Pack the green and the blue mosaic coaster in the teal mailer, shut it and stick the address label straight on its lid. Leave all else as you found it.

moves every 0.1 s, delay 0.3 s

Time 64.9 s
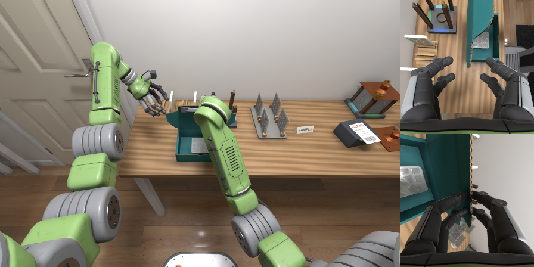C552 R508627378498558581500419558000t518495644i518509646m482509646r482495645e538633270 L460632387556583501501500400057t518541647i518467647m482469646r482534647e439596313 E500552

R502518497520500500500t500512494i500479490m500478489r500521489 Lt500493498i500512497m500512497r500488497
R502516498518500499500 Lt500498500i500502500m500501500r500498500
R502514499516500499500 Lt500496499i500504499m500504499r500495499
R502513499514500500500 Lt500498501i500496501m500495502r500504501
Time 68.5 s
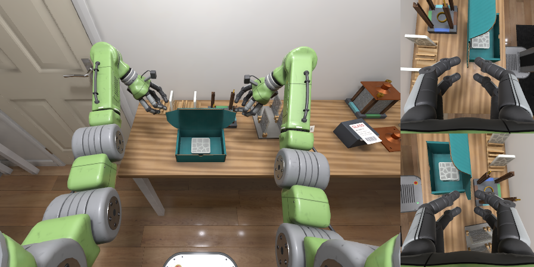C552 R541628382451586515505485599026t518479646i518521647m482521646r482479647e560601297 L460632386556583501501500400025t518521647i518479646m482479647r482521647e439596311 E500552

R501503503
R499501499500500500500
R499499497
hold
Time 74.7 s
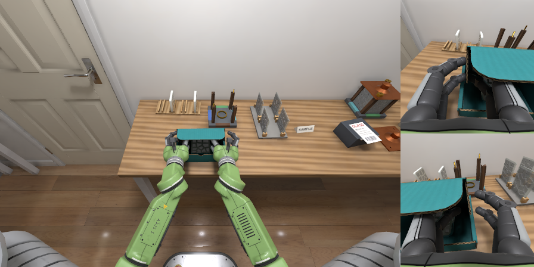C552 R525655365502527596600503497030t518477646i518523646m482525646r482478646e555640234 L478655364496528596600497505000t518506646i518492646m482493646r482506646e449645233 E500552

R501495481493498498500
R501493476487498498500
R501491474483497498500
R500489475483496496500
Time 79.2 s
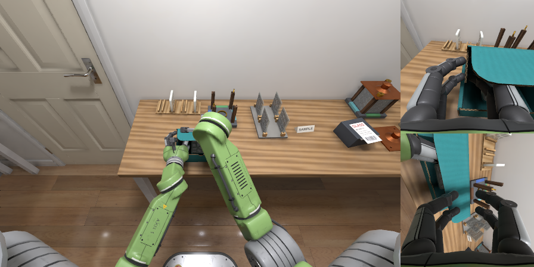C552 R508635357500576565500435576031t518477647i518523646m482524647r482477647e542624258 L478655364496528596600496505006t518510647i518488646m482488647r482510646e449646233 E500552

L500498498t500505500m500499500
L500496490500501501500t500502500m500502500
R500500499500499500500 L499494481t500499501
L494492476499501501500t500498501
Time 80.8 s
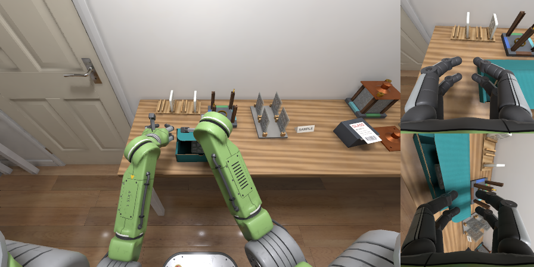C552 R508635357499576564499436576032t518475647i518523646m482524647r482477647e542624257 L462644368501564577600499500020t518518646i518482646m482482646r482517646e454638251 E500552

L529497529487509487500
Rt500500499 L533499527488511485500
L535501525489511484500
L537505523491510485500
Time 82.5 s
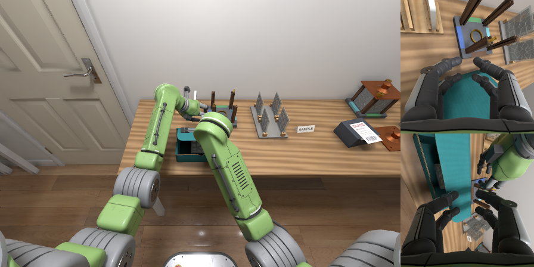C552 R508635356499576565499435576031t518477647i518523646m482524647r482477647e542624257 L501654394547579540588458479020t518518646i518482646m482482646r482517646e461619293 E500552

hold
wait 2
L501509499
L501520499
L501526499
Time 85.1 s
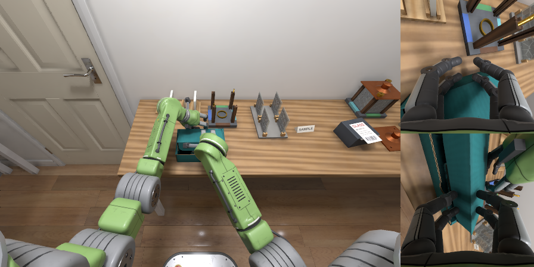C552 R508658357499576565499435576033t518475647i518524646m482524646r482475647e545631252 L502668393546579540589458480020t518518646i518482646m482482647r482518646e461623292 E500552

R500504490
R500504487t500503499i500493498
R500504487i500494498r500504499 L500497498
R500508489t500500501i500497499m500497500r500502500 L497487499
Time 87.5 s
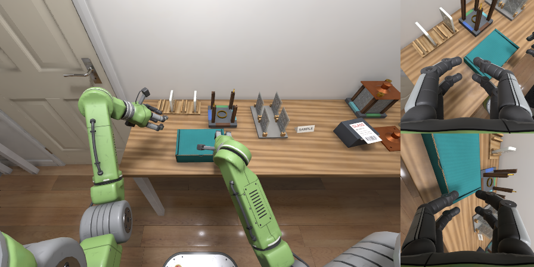C552 R523647350498573568511432573030t518477647i518523647m482523647r482477647e551630241 L461633368547574548571500430020t518518646i518482646m482482646r482518646e446624272 E500552

R527484505504505504500
R515491502
hold
hold
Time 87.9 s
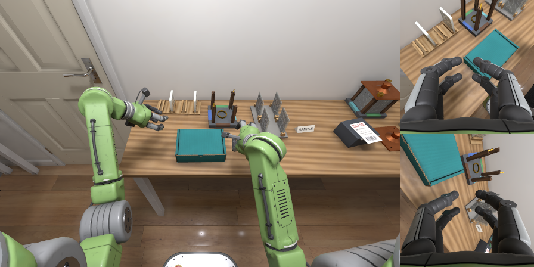C552 R540637354499567574524428566030t518477647i518523647m482523647r482477647e552628239 L461632368547574548571500430020t518518646i518482646m482482646r482518646e446624273 E500552

hold
R500499499
hold
B500497500
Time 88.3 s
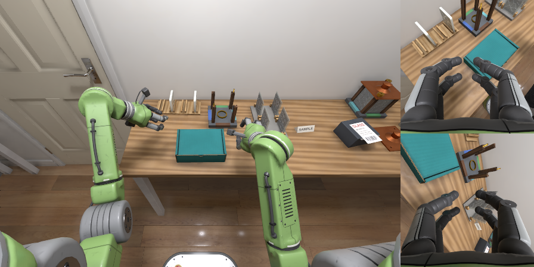C552 R543635354499567575525428565030t518477647i518523647m482523647r482477647e552628239 L461633368547574548571500430020t518518646i518482646m482482646r482518646e446624273 E500552

B500491500
B500485500
B499479500
B499473500
B499467500
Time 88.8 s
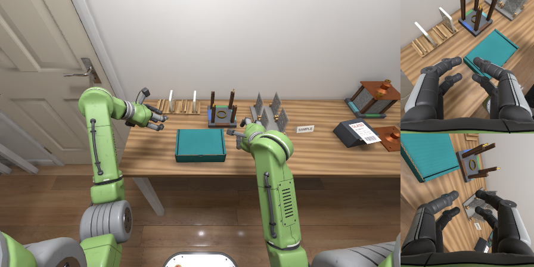C552 R543635354500567575525428565030t518477647i518523647m482523647r482477647e553628239 L462633368547574548571499430020t518518646i518482646m482482646r482518646e447624273 E500552

B499462501
B498457501
B498453500
B499449500
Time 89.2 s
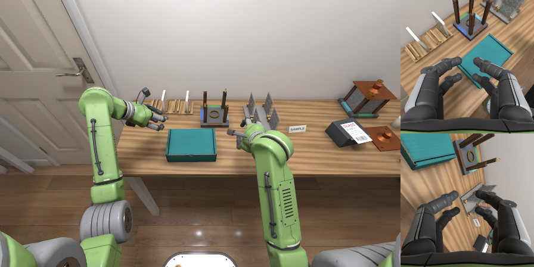C552 R543635354499567575525428565030t518477647i518523647m482523647r482477647e552628239 L462633368547574548571500430020t518518646i518482646m482482646r482518646e447624273 E500552

B499445500
B498441501
B498438501
B498436500
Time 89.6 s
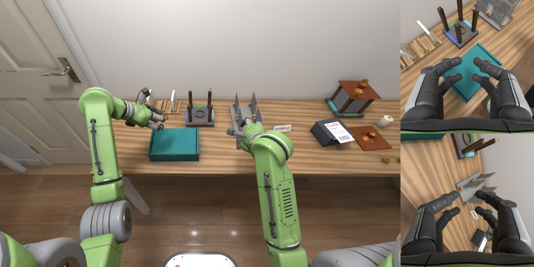C552 R543635354500567575525428565030t518477647i518523647m482523647r482477647e552628239 L462633368547574548571500430020t518518646i518482646m482482646r482518646e446624273 E500552

B498434500
B497433500
B498432501
B498432501
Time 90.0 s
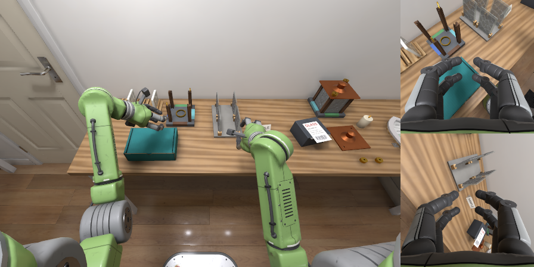C552 R543635354499567575525428565030t518477647i518523647m482523647r482477647e555628239 L462633368547574548571500430020t518518646i518482646m482482646r482518646e450624272 E500552

B498432501
B497433500
B498434500
B498436500
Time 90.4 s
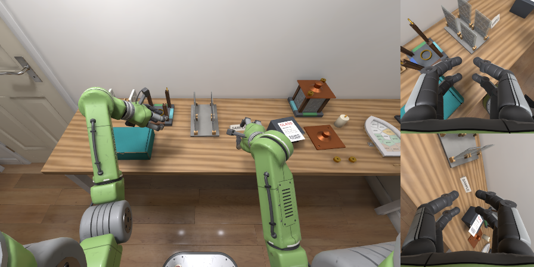C552 R543635354499567575525428565030t518477647i518523647m482523647r482477647e552628239 L461633368547574548571500430020t518518646i518482646m482482646r482518646e446624273 E500552

B498439501
B498442501
B499446500
B499450500
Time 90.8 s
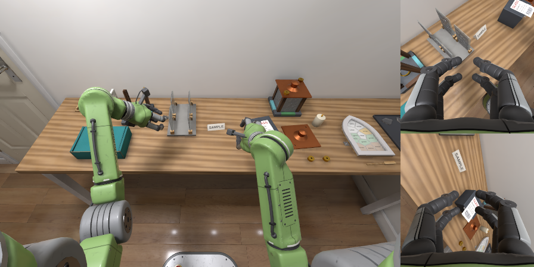C552 R542635354499567575525428565030t518477647i518523647m482523647r482477647e554628239 L461633368547574548571500430020t518518646i518482646m482482646r482518646e449624272 E500552

B498454500
L498500499 B498458500
B499463500
B499469500
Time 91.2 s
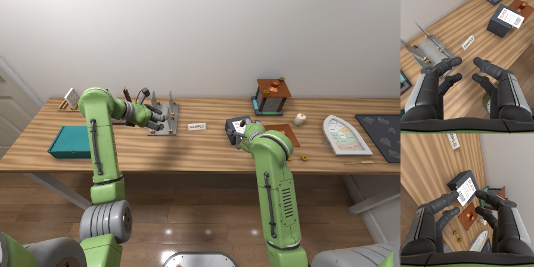C552 R542635354499567575525428565030t518477647i518523647m482523647r482477647e551628239 L461632368547574548571500430020t518518646i518482646m482482646r482518646e445624273 E500552

B499475500
B499481500
B500486501
B500493501
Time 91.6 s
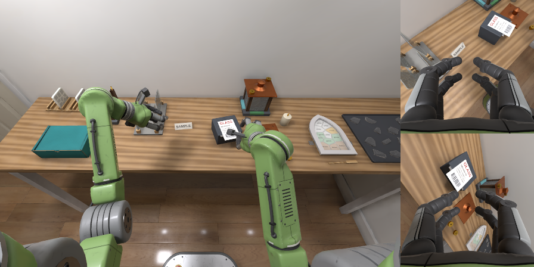C552 R542635354499567575525428565030t518477647i518523647m482523647r482477647e552628239 L461633368547574548571500430020t518518646i518482646m482482646r482518646e446624273 E500552

hold
hold
R494506501503496497500 Lt500498500i500502500r500499500
R492515503506491495500 Lt500495500i500504500m500504500r500496500
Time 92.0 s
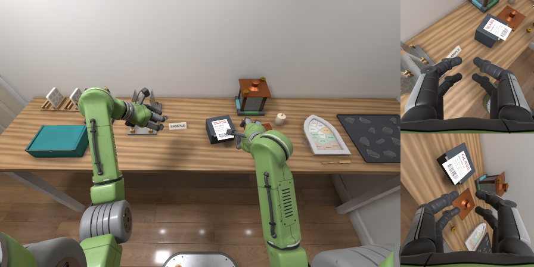C552 R542635354499567575525428565030t518477647i518523647m482523647r482477647e551628239 L461633368547574548571500430020t518518646i518482646m482482646r482518646e445624273 E500552

R490523505508486493500 Li500504500
R488528506510483492500 Lt500495500i500504500r500496500
R486531507511483492500 Lt500496500i500504500m500504500r500496500
R486532508510484493500 Li500504500r500496500
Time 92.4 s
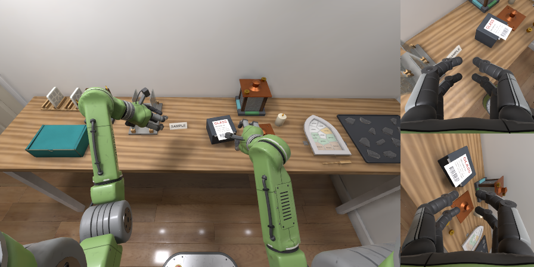C552 R540640355496562578516423562030t518477647i518523647m482523647r482477647e552631235 L462633368547574548571500430014t518515646i518485646m482484646r482516646e446624273 E500552

R489532508507488494500 Lm500504500
R493531508505493496500 Lt500495498i500507498m500506498r500494498
R496528507 Lt500499500i500501500m500501500r500499500
R499523505 Lt500497499i500505498m500504499r500496499
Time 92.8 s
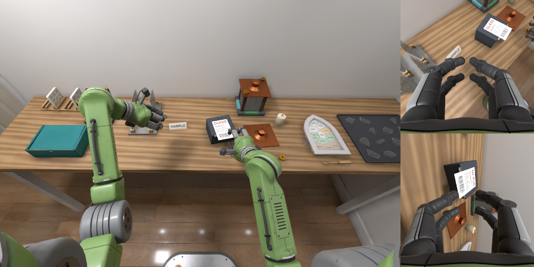C552 R534652359484553583494415553030t518477647i518523647m482523647r482477647e552636232 L461633368547574548571500430006t518511646i518489646m482488646r482512646e446624273 E500552

R500513502 Lt500502501i500498501m500499501r500501501
R500504500
Li500497501m500498501r500502501
hold
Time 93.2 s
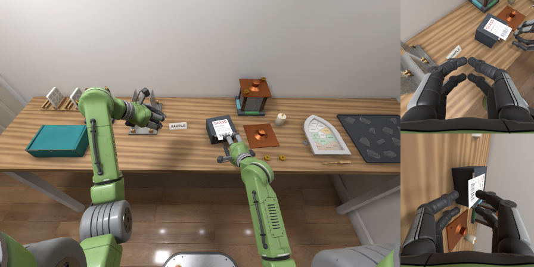C552 R532665362480550584488414549030t518477647i518523647m482523647r482477647e552639233 L461633368547574548571500430000t518508646i518493645m482492645r482508645e446624272 E500552

R500499499
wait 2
R501498499
hold
R500499499
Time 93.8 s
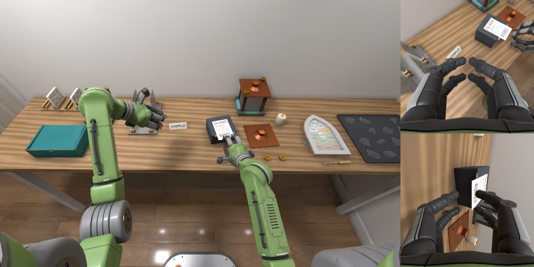C552 R532665362480550584488414549030t518477647i518523647m482523647r482477647e552639233 L461633368547574548571500430004t518510646i518490646m482490646r482510646e446624272 E500552

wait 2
R498501509t500505500i500494500m500494500r500505500e499496510 Le500495498
R497502519
R496501523501499501500t500505500i500494500m500494500r500505500
R496501521t500505500i500494500m500494500r500505500
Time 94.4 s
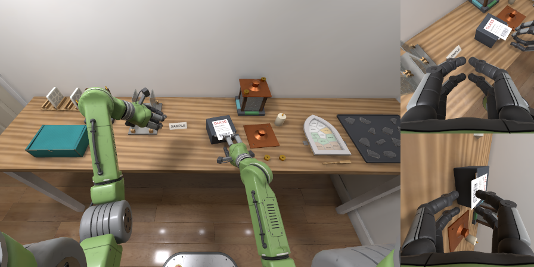C552 R532665363480550584488414549030t518477647i518523647m482523647r482477647e552639234 L461633368547574548571500430004t518510646i518490646m482490646r482510646e446623272 E500552

R497498512500500500500t500505500i500494500m500494500r500505500
R499498503t500505500i500494500m500494500r500505500
R500497499t500505500i500495500m500495500r500505500
Rt500504500r500505500
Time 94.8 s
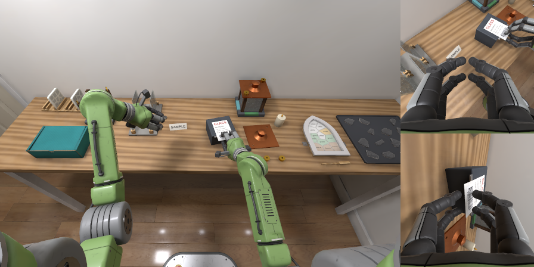C552 R530667372479549584489413548017t518483647i518516647m482517647r482482647e551640242 L461634368547574548571500430004t518510646i518490646m482490646r482510646e446624272 E500552

R500498499t500504498i500494497m500493497r500506498
Rt500501500i500499500m500499500r500502500
Ri500501500m500501500
R501499499
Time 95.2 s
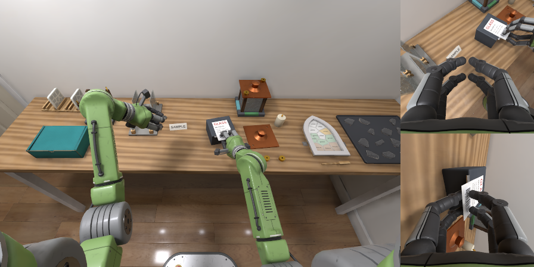C552 R530666373480550584488413548004t518490647i518510647m482510647r482489647e551640243 L461634368547574548571500430004t518510646i518490646m482490646r482510646e446624272 E500552

hold
hold
R500490496
R501480494
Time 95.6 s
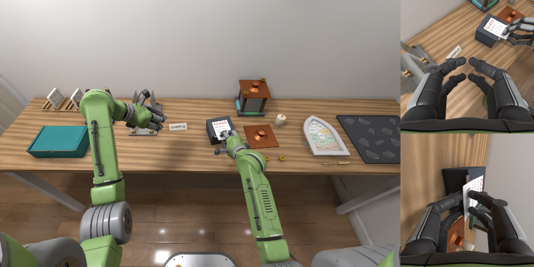C552 R530666373480550584488413548003t518491647i518509647m482509647r482490647e551640243 L461634368547574548571500430004t518510646i518490646m482490646r482510646e446624272 E500552

R502469493
R502461492
R501453492
R501449493
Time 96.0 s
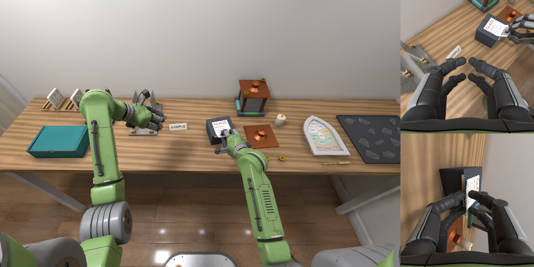C552 R530662371480550584488413548003t518491647i518510647m482510647r482490647e551639242 L461634368547574548571500430004t518510646i518490646m482490646r482510646e446624272 E500552

R501455495
R501465496
R501480497
hold
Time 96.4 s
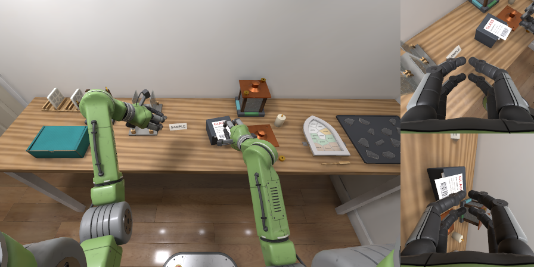C552 R531640368480550584489413548003t518491647i518510647m482510647r482490647e551634243 L461634368547574548571500430004t518510646i518490646m482490646r482510646e446624272 E500552

hold
hold
R501511495t500494500i500505500m500505500r500495500
R502523490t500489500i500511500m500511500r500489500
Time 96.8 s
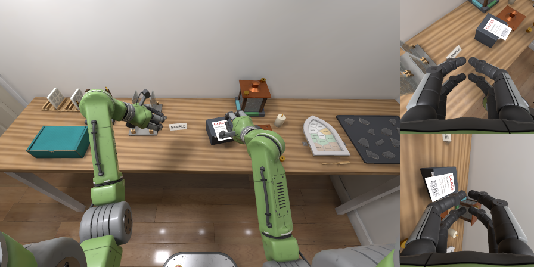C552 R531633367480550584488413548003t518491647i518510647m482510647r482490647e551633244 L461634368547574548571500430004t518510646i518490646m482490646r482510646e446624272 E500552

R503532487t500488500i500512500m500512500r500488500
R504535486i500509500m500509500
R503535489
R502533494
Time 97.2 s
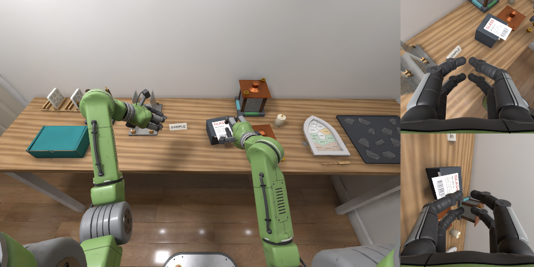C552 R532642364480550584488413549022t518481647i518518646m482518647r482482647e552635238 L461634368547574548571500430004t518510646i518490646m482490646r482510646e446624272 E500552

R501531498
R500529501
R499526503
R499523502
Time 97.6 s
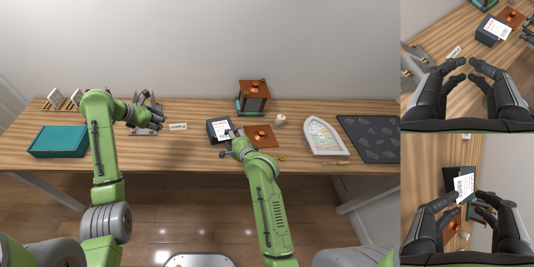C552 R533655362480550584488413548029t518477647i518523647m482523647r482477647e552637233 L461634368547574548571500430004t518510646i518490646m482490646r482510646e446624272 E500552

R500513501
hold
hold
hold
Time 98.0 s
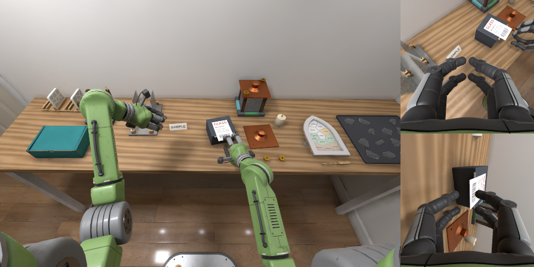C552 R532666363480550584488413548030t518477647i518523647m482523647r482477647e552639233 L461634368547574548571500430004t518510646i518490646m482490646r482510646e446624272 E500552

R498500509t500505500i500495500m500495500r500505500
R495501518
R494500521t500505500i500495500m500495500r500505500
R495499519t500505500i500495500m500495500r500505500
R498498511t500505500i500495500m500495500r500505500
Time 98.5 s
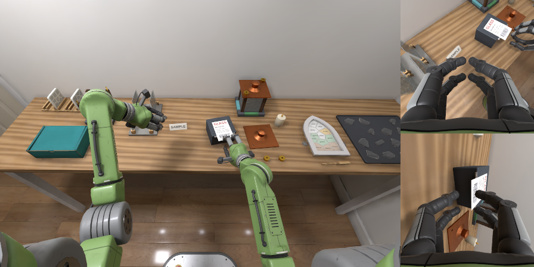C552 R532667365480550584488413548028t518478647i518522647m482522647r482478647e552639235 L461634368547574548571500430004t518510646i518490646m482490646r482510646e446624272 E500552

R500498503t500505500i500495500m500495500r500505500
Rt500505500i500495500m500495500r500506500
R500498498t500505500i500495500m500495500r500506500
R500498499t500505500i500495500m500495500r500506500
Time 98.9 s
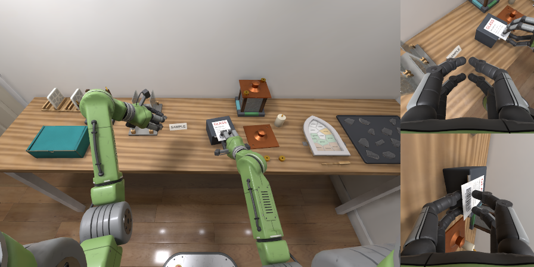C552 R530667372480550584488413548014t518486647i518516647m482516647r482485647e551640242 L461634368547574548571500430004t518510646i518490646m482490646r482510646e446624271 E500552

Rt500505500i500495500m500495500r500506500
Rt500504500i500495500m500495500
R500498499t500502499i500497499m500497499r500503499
Rt500505497i500493496m500493496r500508496
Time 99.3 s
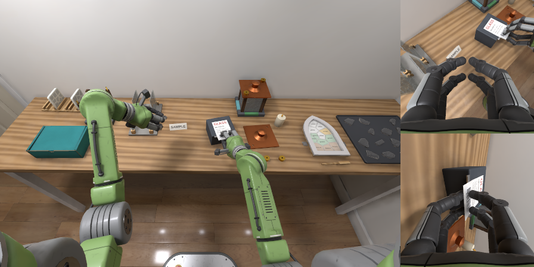C552 R530666372480550584488413548002t518492647i518510647m482510647r482491647e551640243 L461634368547574548571500430004t518510646i518490646m482490646r482510646e446624272 E500552

Rt500508495i500488493m500488493r500512493
Rt500509495i500487493m500487493r500513493
Rt500508496i500488494r500511494
R501499498i500488495
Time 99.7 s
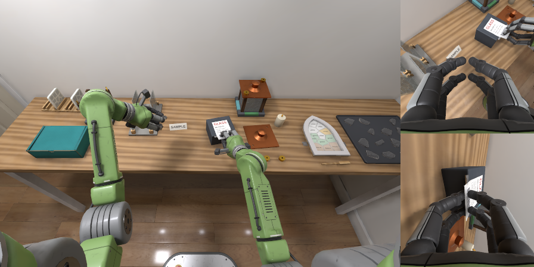C552 R530666373480550584488413548000t518494646i518507646m482508646r482494647e551640243 L461634368547574548571500430004t518510646i518490646m482490646r482510646e446624272 E500552

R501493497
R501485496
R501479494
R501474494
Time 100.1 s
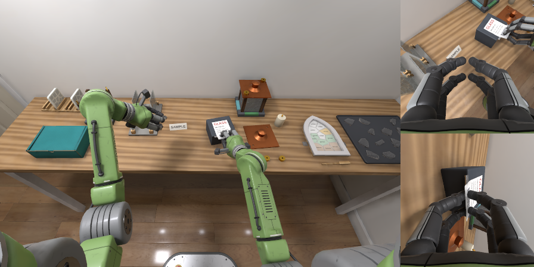C552 R530666373480550584488413548000t518495646i518507646m482507646r482495646e551640243 L461634368547574548571500430004t518510646i518490646m482490646r482510646e446624272 E500552

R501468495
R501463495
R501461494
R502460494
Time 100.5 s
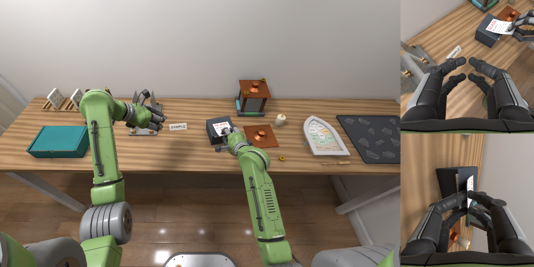C552 R530658371480550584488413548000t518495646i518507646m482507646r482495646e551638242 L461634368547574548571500430004t518510646i518490646m482490646r482510646e446624272 E500552

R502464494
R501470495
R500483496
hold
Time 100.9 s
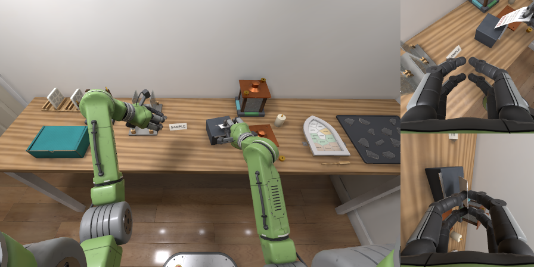C552 R531641369480550584489413548000t518495646i518507646m482507646r482495646e551635243 L461634368547574548571500430004t518510646i518490646m482490646r482510646e446624272 E500552

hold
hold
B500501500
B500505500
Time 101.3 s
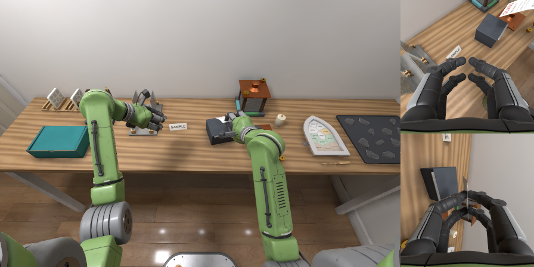C552 R531633367480550584488413549000t518495646i518507646m482507646r482495646e551633244 L461634368547574548571500430004t518510646i518490646m482490646r482510646e446624272 E500552

R500499499 B500511500
B500518500
B500525500
B500531500
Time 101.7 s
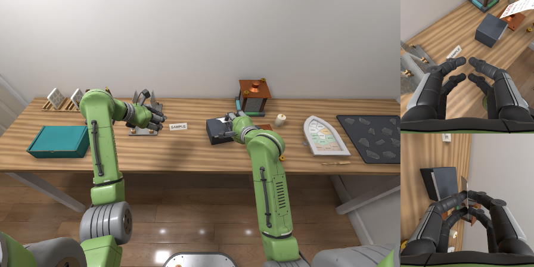C552 R531634368480550584489413548000t518495646i518507646m482507646r482495646e550633244 L461634368547574548571500430004t518510646i518490646m482490646r482510646e445624272 E500552

B500536501
B500541501
B500546500
B500550500
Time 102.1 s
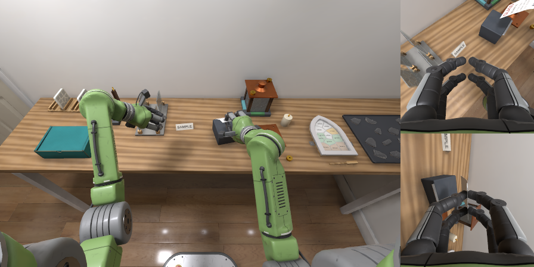C552 R531633368480550584489413548000t518495646i518507646m482507646r482495646e548633244 L461634368547574548571500430004t518510646i518490646m482490646r482510646e443624272 E500552

B500554500
B500557500
B500560500
B500562501
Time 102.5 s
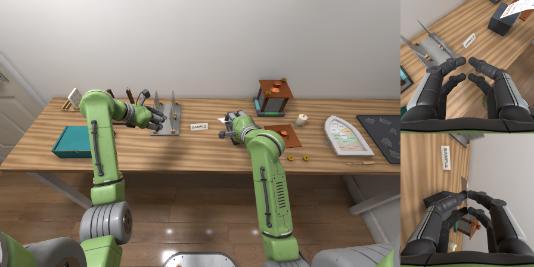C552 R531633368480550584489413548000t518495646i518507646m482507646r482495646e547633244 L461634368547574548571500430004t518510646i518490646m482490646r482510646e442624272 E500552

B501565501
B501566501
B500566500
Ri500488494m500489496r500510496 B500566500
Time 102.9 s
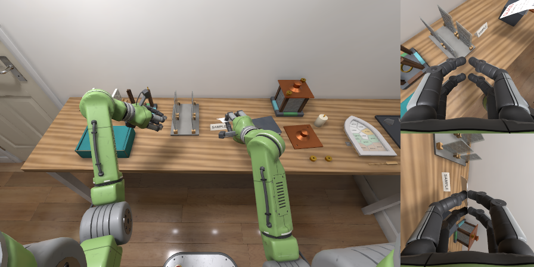C552 R531633368480550584489413548000t518495646i518507646m482507646r482495646e551633244 L461634368547574548571500430004t518510646i518490646m482490646r482510646e446624272 E500552

B500566500
B500565501
B500563501
B500560500
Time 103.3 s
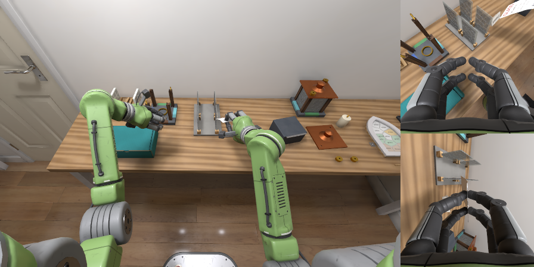C552 R531633368480550584488413548000t518495646i518507646m482507646r482495646e551633244 L461634368547574548571500430004t518510646i518490646m482490646r482510646e446624272 E500552

B500557500
B500554500
R502499499500500500500 B500551501
B500546501
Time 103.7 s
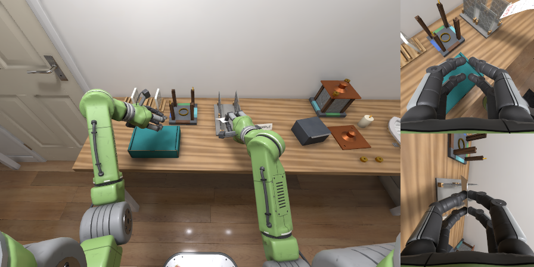C552 R531633368480550584488413548000t518495646i518507646m482506646r482495646e549633244 L462634368547574548571500430004t518510646i518490646m482490646r482510646e444624272 E500552

B500541500
B500536500
B500530500
B500524500
